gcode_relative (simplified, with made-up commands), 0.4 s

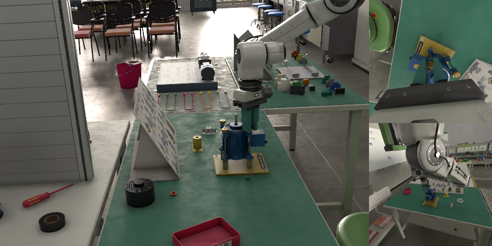R 661 184 887, 0 0 -100, 83 55 0, 18. Base. Camera 866 1382 1369, 0 -93 -36, -100 2 -5

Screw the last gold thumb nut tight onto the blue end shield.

G91 G1 X0.0 Y0.0 Z0.0 A0.0 B0.0 C0.0 S32.5
